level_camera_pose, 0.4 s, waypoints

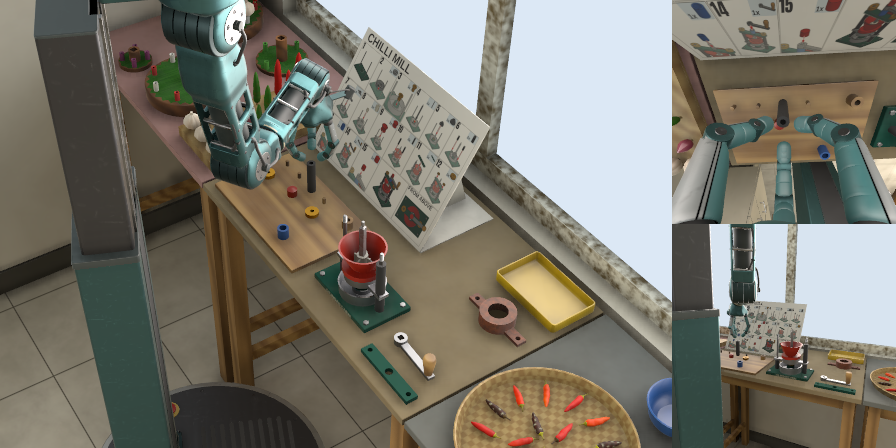R -50 1471 1808, 0 100 -1, 0 -1 -100, 29, tips 0 -23 152, 20 11 152, -20 12 152. Base. Camera 1590, 0 68 73, 100 0 0
R488868702500600499500499400029t500500500i500500500m500500500 B500500500

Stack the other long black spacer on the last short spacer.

R487870704500600500500500400029
